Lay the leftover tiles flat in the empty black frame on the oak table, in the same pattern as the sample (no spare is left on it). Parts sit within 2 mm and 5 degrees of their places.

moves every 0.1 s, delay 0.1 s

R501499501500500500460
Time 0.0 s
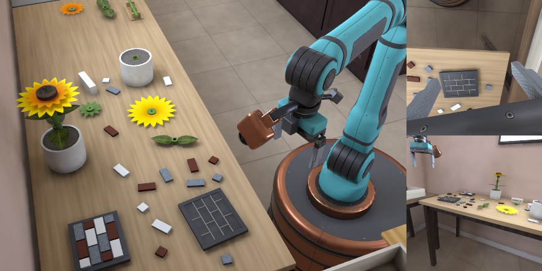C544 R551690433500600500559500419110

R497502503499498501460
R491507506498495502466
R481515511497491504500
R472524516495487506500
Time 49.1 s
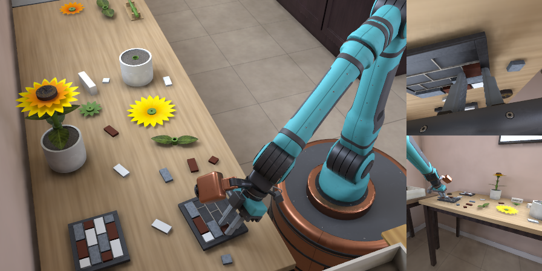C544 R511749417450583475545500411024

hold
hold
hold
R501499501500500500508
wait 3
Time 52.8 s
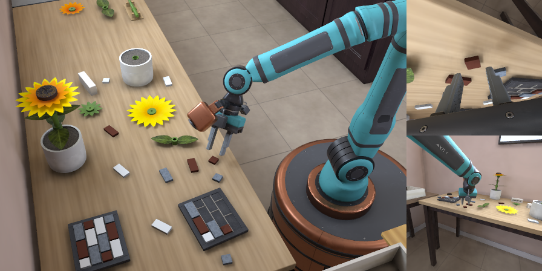C544 R505748485471584455584500446036

R496515492
R498508495
R499504498
hold
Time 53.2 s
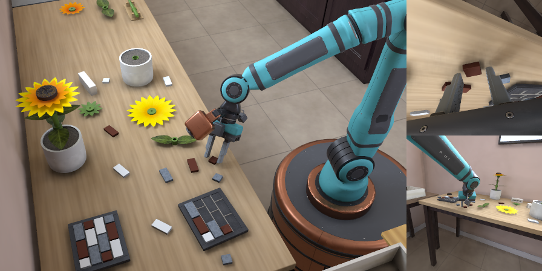C544 R504752483471584455584500446036

R500500500500501500486
R501499500
hold
hold
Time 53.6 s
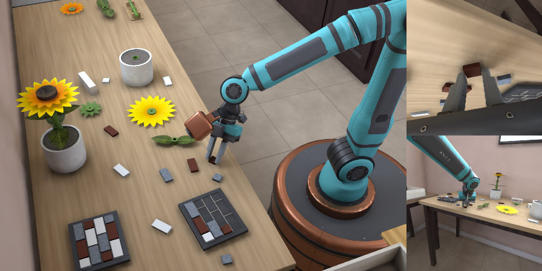C544 R504752483471584455584500445024

R501498500
R501493500
R500487499
R499478494500502500500
R497471486500505500500
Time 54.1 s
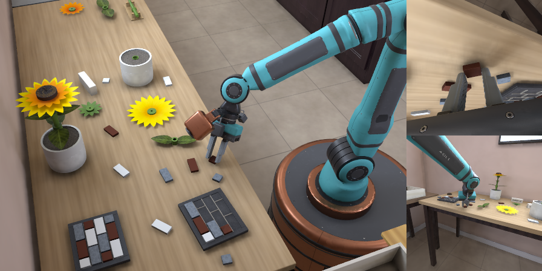C544 R504750483471584455584500445024

R492469471500510500500
R488470456500515501500
R484478442500519501500
R483486435500522501500
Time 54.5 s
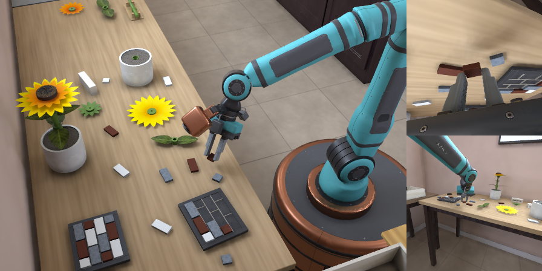C544 R501741472465585460576500435024

R482493432499523500500
R482497432499523501500
R483500436499521501500
R485502442499519501500
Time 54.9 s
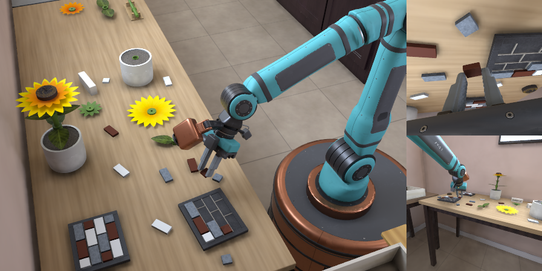C544 R496740455458585468561500420024

R489507455499515500500
R492512468499512500500
R496514482
R498513491
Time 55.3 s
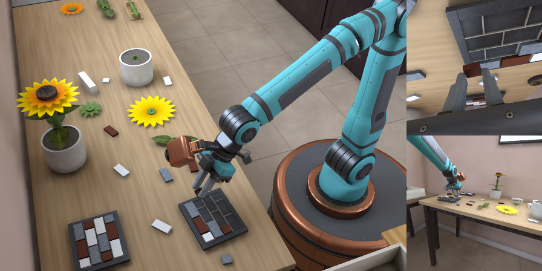C544 R492742441453585475547500412024

R500509497500502501500
hold
hold
hold
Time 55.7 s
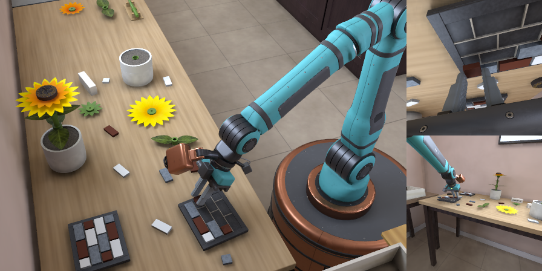C544 R492745439452584476545500411024

hold
hold
R500503501
R500506501
R500508501
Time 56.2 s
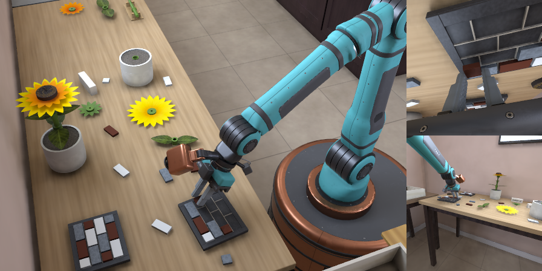C544 R492746439452584476545500411024

R500507500
R500505500
R500504500
hold
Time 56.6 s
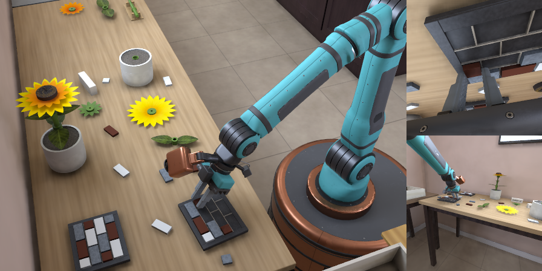C544 R492748439452584476545500411024

hold
hold
R501499500500500499508
hold
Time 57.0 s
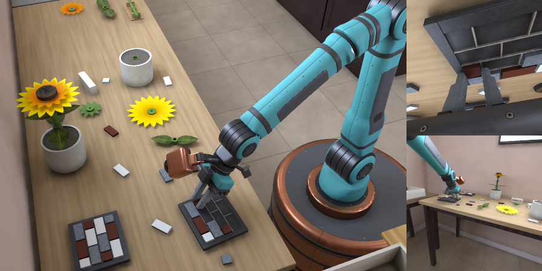C544 R492749439452584476545500411032

hold
hold
R501497501
R501492501
R499485502499500501532
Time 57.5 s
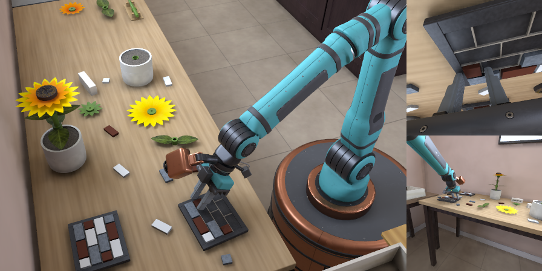C544 R492748439453585476545500411032

R491477507499498501500
R480471515499496501500
R464472526500493501500
R451477536500491501500
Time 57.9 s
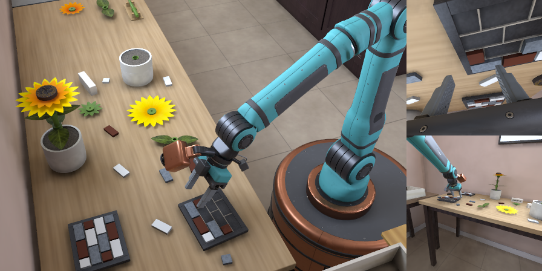C544 R487741442453584474548500412064

R442485542500490501500
R437491545499489501500
R436494546499489502500
R436497546499489502500
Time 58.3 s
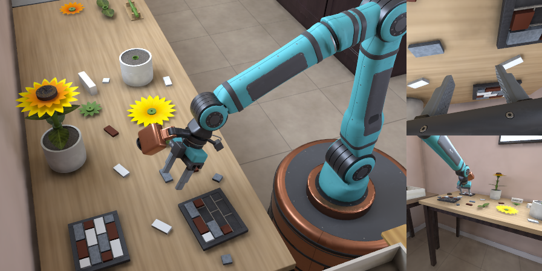C544 R467738456456584468558500419064

R436499547499489502500
R437501546499489502500
R441505543499490502500
R447507538499491502500
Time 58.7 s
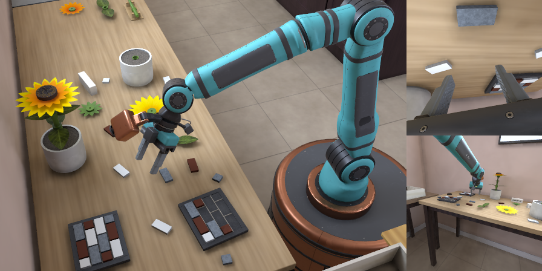C544 R450738468458583463566500425064

R457509531499493501500
R468509524500494501500
R480507515
hold
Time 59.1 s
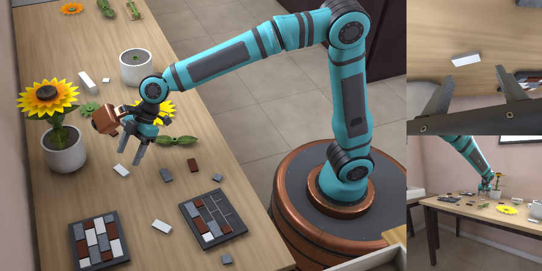C544 R438742476461582459571500430064

hold
hold
hold
R497507496
R493514492
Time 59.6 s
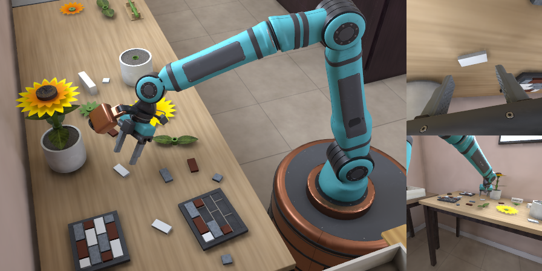C544 R436742477460582459572500430064

R490521489
R489522488
R491518490
R494514493
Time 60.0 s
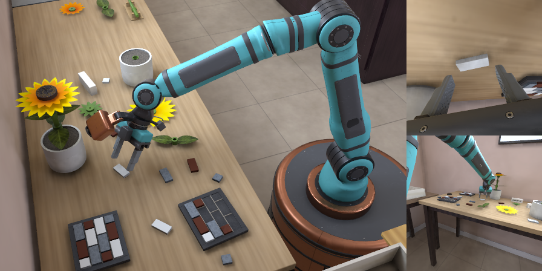C544 R433749474460582459572500430064

R497508496
hold
hold
R501499499500500500487
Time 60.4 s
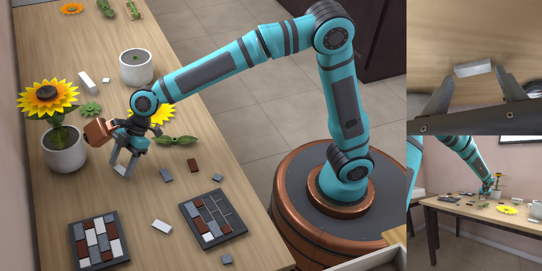C544 R432751473460582459572500430064

hold
hold
R501498500500500500497
R501497500
R501493500
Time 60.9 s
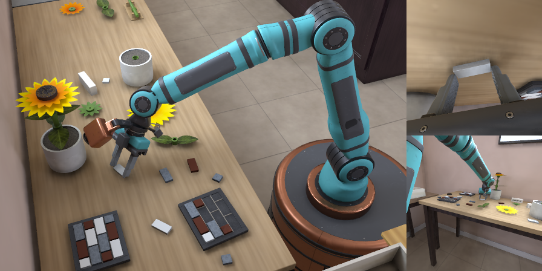C544 R432751473461582459572500430052

R502487499500500500496
R507478496500501501508
R515471490500502501500
R528467482500504500500
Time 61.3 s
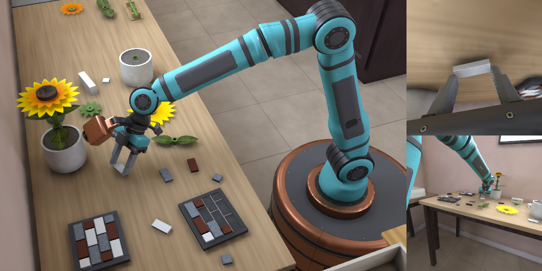C544 R433747472460582460571500430052

R540468473500506500500
R550474467500507500500
R556481462500508500500
R559487461500508500500
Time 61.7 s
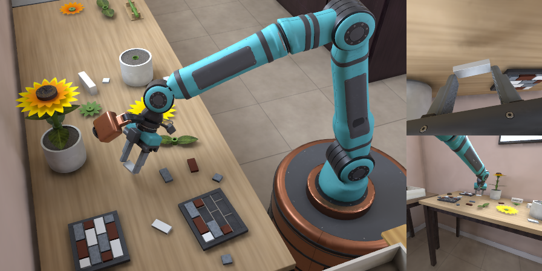C544 R446739463457582463566500425052

R560492460500508500500
R560495460500508500500
R561497459500509500500
R561498459499509500500
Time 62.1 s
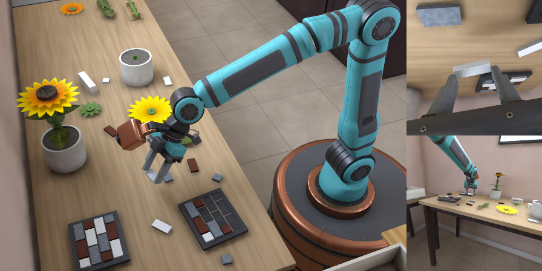C544 R464737452454582467559500420052

R561499459499509500500
R560501460499508500500
R559502461500508500500
R555504463500508500500
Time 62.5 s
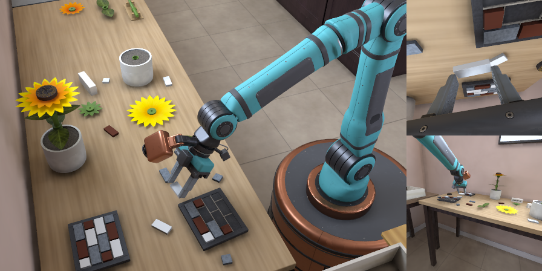C544 R482737440451582471552500414052

R550507467500507499500
R538512475500505499500
R526516483500504499500
R515517491
